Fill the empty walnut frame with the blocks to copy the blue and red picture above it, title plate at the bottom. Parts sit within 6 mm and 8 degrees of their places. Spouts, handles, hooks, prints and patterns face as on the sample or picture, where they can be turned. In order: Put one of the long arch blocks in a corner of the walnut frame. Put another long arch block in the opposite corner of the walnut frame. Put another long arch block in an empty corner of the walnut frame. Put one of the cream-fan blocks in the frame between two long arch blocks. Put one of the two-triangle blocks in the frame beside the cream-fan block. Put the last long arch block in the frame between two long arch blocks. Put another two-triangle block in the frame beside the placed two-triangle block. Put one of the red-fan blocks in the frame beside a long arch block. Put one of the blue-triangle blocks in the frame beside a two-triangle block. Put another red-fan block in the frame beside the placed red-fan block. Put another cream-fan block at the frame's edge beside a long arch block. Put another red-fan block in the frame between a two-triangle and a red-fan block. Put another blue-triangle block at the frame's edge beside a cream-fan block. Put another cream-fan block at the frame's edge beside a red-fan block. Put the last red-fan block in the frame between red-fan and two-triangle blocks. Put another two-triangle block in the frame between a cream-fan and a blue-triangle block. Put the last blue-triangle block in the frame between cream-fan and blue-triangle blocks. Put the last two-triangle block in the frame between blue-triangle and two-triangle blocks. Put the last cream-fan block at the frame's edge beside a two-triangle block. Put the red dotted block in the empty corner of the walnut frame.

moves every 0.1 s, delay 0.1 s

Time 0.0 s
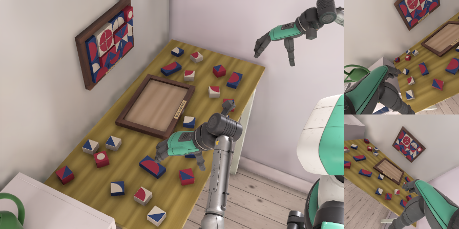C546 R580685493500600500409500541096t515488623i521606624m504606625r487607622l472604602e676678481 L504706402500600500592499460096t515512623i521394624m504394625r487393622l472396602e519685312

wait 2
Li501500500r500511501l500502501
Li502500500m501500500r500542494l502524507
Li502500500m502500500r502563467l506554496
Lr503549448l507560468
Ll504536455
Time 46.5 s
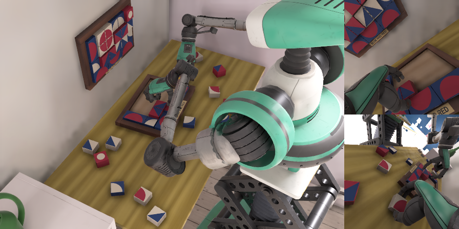C546 R516757559501600500489500401039t515519624i524573625m506573625r490540564l479540558e585691545 L485746503500600500592500461056t515489624i524418626m507418625r490461561l478460556e489716410

R491469490500510500500t500513498i500493499m500493499r500500497 L499497452500521500500r500499503l500500502
R482471482500517500500l500500498e513491506 L499497441500526499500r500500502
R475481474500524500500r500500497l500500498 L500497435500529499500r500500502
R469488468500530500500 L499499433500531500500l501500501
R466491466500533500500i499493499m500493498r500500497l500501498 L497501433499532500500
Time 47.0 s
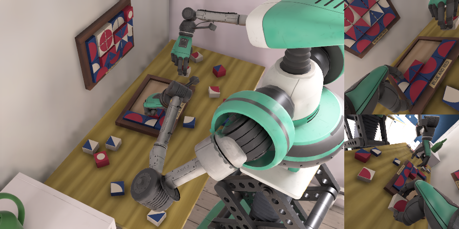C546 R507745550502600501461501408039t515519624i524572625m506572626r491540560l479540554e591688548 L485744475500600500566500425057t515489624i524417626m507418625r490460566l478461559e483707368

R465493465500534500500 L493502434499532499500
R466495465500534501500 L490502435500531499500
R468496467500532501500r499501499l500501498e497496501 L493502440500528499500
R470496470500530501500 L496502444500524499500
R472498473500527501500 L499502449500521499500
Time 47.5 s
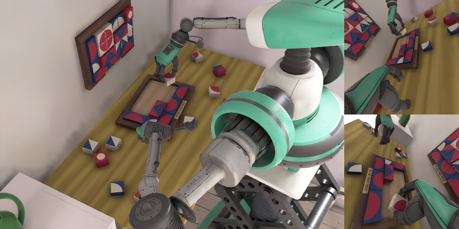C546 R489742532502600501416502447039t515519624i524572626m507572626r490540557l478541552e590687548 L483746441500600499516499401057t515489624i524417626m507418625r490460566l479460559e492667337

R475500475500524501500r500502499 L502502454500519500500e522454487
R476500477501523501500 L504503457500518500500e522469489
R475501476501524501500 L503504455500519500500e525482486
R473502472500526500500 L503505449500522499500e527491485
R471502471500527500500 L503505446500524499500e525494487
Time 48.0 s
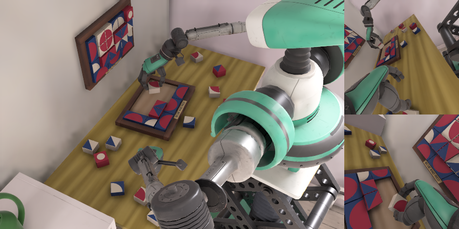C546 R477742521501600501401502485039t515519624i524572626m507572626r490542556l478541551e582687545 L485747419500600499484499401057t515489624i524417626m507418625r490460566l479460559e502651331

R471503471500528500500 L502505446500524499500
R473504473501527501500 L501505449500523499500
R479510479501521501500 L500505460500519499500
R486514487500514500500 L499503473499512500500
R494511494500507500500 L500502487499506500500
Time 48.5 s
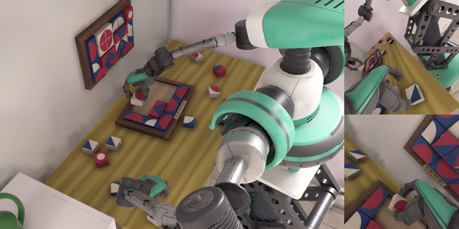C546 R462745506501600501405500533039t515519624i524572626m507572626r490542556l478541551e562691532 L486749392500600501444501417057t515489624i524417626m507418625r490460566l479460559e513648326

hold
L500500500
hold
R500500500
R500502500
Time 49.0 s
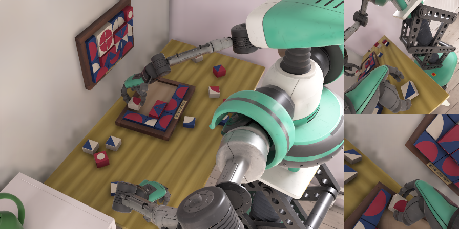C546 R461747505501600501407500536039t515519624i524572626m507572626r490542556l478541551e562692531 L486750390500600500442500419057t515489624i524417626m507418625r490460566l479460559e512648326

R501505499500501501500
R501510499
R500513500
R499512500
R497508499
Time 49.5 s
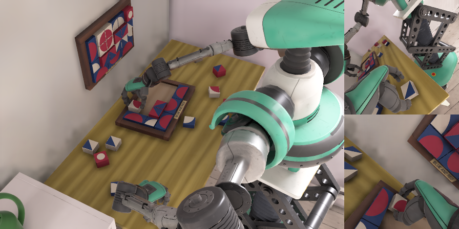C546 R461753505500600501407499537039t515519624i524572626m507572626r490542556l478541551e562694530 L486750390500600500442500419057t515489624i524417626m507418625r490460566l479460559e512648326

hold
hold
R500500500
R500500500
Rt501510498i499495499m500495498 L500501500t500497500i500502500m500503500
R500500499t500503500i500498500m500498500 L501507500t500495500i500505500m500505500
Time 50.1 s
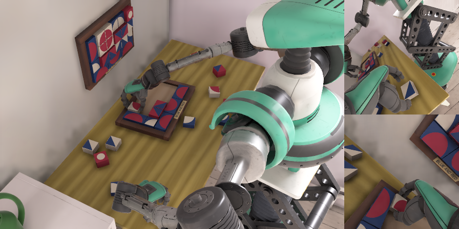C546 R460754505500600502407499537039t514519624i524572626m507572626r490542556l478541551e561695529 L486750390500600500442500419056t515489624i524417626m507418625r490460566l479460559e512649326

R499501499t500499500i500501500m500501500 L502513500499500500500m500505500
Rt500499500i500502500m500502500 L501514500t500496500i500505500m500505500
Rt500499500i500502500m500502500 L500511500t500496500i500506500m500505500
R500499500t500498500i500503500m500503500 L500506500t500496500i500506500m500505500
R500496500t500495500i500506500m500506500r500499501l500499501 Lt500496500i500506500m500505500
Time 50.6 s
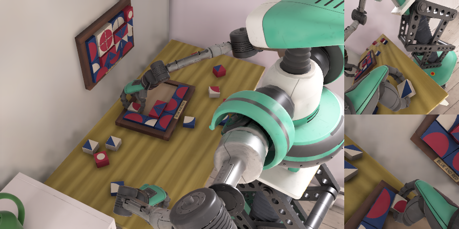C546 R460754504500600502407499537043t514516624i524574626m507574626r490542556l478541551e561695529 L486755390500600499442500419043t515483625i524425626m507426625r490460566l479460559e509651327

R501489500t501494500i500508500m500508500r500497503l501498503 Lt500499500i500502500m500501500
R501484501t501497500r500499506l500498505 Lt500494499i499503499m499502499r500500499l500500499
R504485507500504500500r500499505 Lt500488498i499505499m499504498r500500497l500500497
R510488514500510499500l500500502e505493509 L500495501t501486497i499506498m500506498
R519491525500518499500r500500502l501500502e511494513 L500481508500497500500t501487498r500500497l501500497
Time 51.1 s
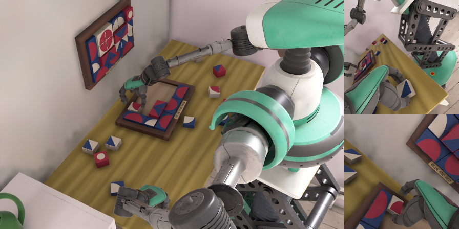C546 R461748506500600501409499541057t515511625i524583626m507583626r490540562l478539556e562692531 L486756390500600499442500419039t515482624i524428626m506428625r490460564l479460557e510651327

R527493536500525499500r500500502e516498514 L500469518500493500500t501486498i499508499m500507499r500500497
R532494545500531500500r500500502l500500502e520500514 L501474533500487500500r500500497l500500498
R536497549500534500500r500500502l500500502e519501513 L501486547500481500500m499507498r500500497l500500498
R537499550500536499500r500500502e519501512 L499494557500477500500
R536501550500535499500e517501510 L497495561500475500500r500499497l500499498
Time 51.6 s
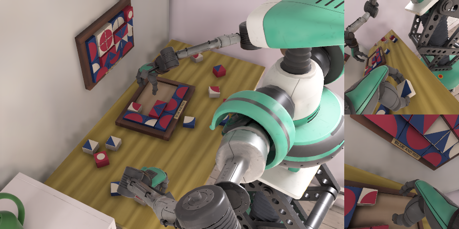C546 R475745525500600501436499577057t515511625i524583626m507583626r490540565l478539558e570692537 L486746403500600499458499409039t515482624i523428626m506428626r490460560l479460554e510648327

R532502546500532499500e515501508 L497494558501477500500
R530502541500529499500e512501506 L498494553501479500500
R529502538500528499500e510502504 L498495551501480501500i500507498r500499499l500499499
R529502539500528500500e510501504 L498496552501479501500
R530504541500529500500e510501504 L498496555501478501500
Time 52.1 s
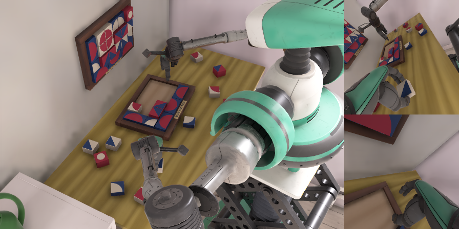C546 R492745548501600501489499599057t515511625i524583626m507583626r490540566l478539559e578693542 L485743432501600498497498400038t515482624i523428626m506428625r490459557l478459552e496660334

R533504546500532499500e509501503 L499496560501476501500r500499499l500500499
R536505549500534499500e507501502 L501496564501473501500
R537506550500535499500e505500502 L502496566500472502500e480576568
R536506550501535500500e501499501 L501497566500472502500m500506498r499499499
R534505546501533500500 L500499566500472501500
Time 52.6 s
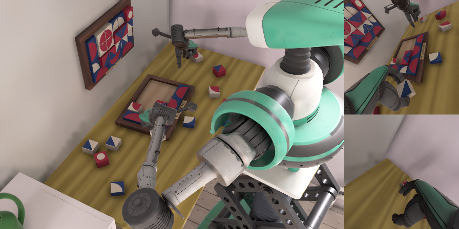C546 R510748572501600500547499588057t515511625i524583626m507583626r490540566l478539559e583693543 L485741464501600499541499409038t515482624i524428625m506428625r490458556l478459551e482695357

R531504541500529500500 L500500566500473501500
R523504530500522499500 L501502566500473501500
R514502520501514499500 L501502566499474501500
R507500509501507500500m500499500 L501503561499476501500
R502500503 L501502554500478502500e520495567
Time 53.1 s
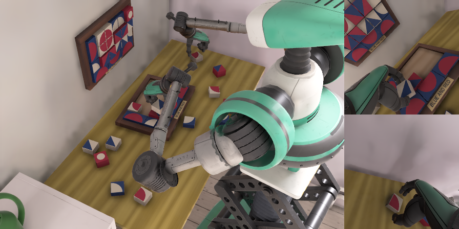C546 R525750592502600500583498556057t515511625i524583626m507583626r490540566l478539559e581692543 L484742502502600500583498444038t515482624i524428625m506428625r490457556l478459551e487714410

L501504540500483502500e517493549
L500504526500489501500e513494532
R500499499 L500504512
L500501504500498501500
hold
